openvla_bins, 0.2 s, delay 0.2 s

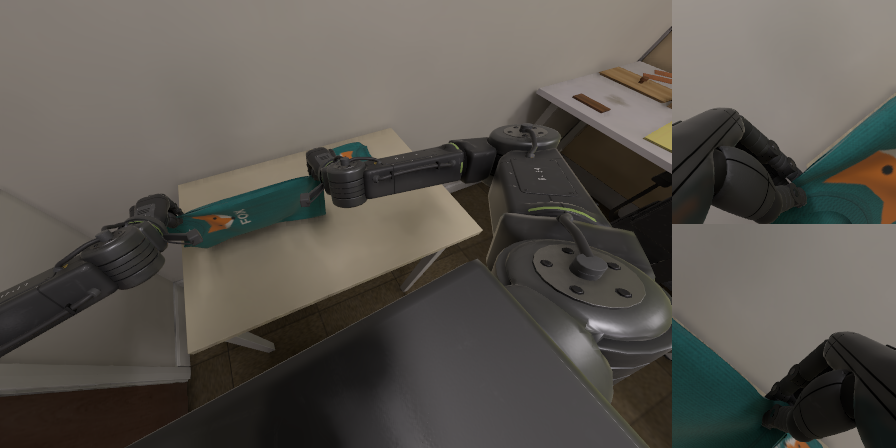R -56 -128 580, -17 17 97, -37 -93 9, 0, tips 13 32 105, 19 43 106, 4 43 107, -10 38 102, -23 40 92. L -354 -17 508, -18 16 97, 37 93 -9, 1, tips 13 -30 105, 19 -44 106, 4 -44 106, -11 -39 102, -23 -40 92. Base. Camera 599, 0 -54 -84

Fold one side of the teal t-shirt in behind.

128 128 128 128 128 128 0 128 128 128 128 128 128 128 128 128 128 128 128 128 128 128 128 128 128 128 128 128 0 128 128 128 128 128 128 128 128 128 128 128 128 128 128 128 128 128 128
